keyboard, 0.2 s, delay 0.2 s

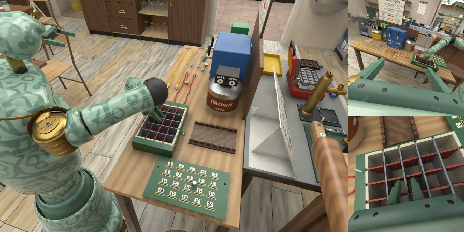R -65 716 728, 56 81 -16, -28 0 -96, 26. L -543 438 1017, 97 21 -7, -7 1 -100, 110. Base. Camera 769, 0 69 72, 100 0 0

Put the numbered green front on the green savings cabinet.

R> d1 r21 s3
